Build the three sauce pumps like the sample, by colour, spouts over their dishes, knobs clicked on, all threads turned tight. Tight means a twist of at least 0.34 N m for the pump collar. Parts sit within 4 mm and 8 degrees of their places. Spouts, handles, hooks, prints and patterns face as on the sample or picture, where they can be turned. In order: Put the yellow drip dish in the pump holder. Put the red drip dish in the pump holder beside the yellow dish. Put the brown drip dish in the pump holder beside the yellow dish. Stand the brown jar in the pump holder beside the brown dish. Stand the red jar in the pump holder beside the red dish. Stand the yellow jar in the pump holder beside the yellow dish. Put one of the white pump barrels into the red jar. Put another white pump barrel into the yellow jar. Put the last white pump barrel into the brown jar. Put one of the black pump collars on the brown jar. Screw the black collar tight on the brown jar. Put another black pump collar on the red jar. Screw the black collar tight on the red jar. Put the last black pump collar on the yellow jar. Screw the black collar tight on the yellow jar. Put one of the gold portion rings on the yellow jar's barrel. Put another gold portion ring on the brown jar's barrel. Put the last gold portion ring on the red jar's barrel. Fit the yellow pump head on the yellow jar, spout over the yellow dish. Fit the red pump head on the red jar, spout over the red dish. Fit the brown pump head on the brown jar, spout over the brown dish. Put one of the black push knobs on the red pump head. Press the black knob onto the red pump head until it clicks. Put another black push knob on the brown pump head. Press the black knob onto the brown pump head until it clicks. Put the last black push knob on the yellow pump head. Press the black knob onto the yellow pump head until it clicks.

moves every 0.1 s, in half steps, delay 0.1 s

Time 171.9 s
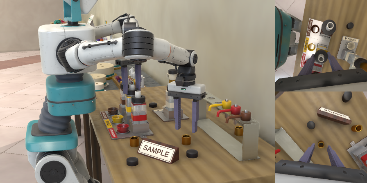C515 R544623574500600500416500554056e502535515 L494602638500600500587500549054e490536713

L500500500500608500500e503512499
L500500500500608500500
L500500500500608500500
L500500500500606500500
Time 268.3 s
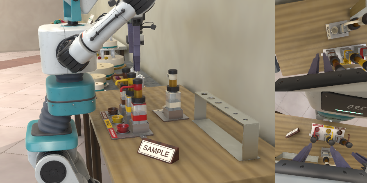C515 R498558621500600501478499598080e504502547 L500588688500600500523500403016e460536749

hold
L496480519500500500518
L490460541500500500540
L486442559500500500540
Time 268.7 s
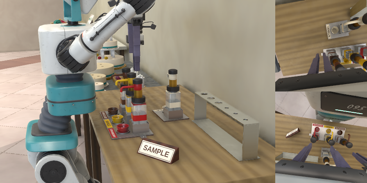C515 R498558621500600500478500598080e504502547 L499587689500600500522500403016e459536750

L484432567500500500540e444470520
L485442556500500500540e450466514
L489460538500500500530e467480508
L495480520e487490502
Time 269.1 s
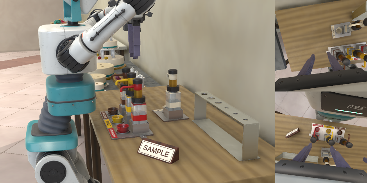C515 R498558621500600500478500598080e504502547 L496573702500600500522500403056e448531754

Le498496499
hold
hold
hold
